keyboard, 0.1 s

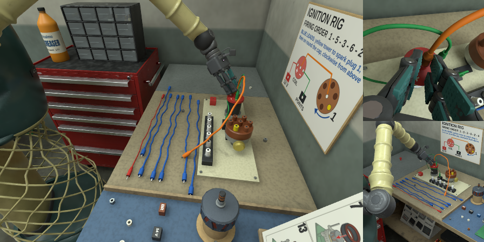R 211 378 715, 52 75 -42, -62 -1 -79, 16. Base. Camera 520, -1 61 79, 100 1 0

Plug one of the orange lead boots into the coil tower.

> z12
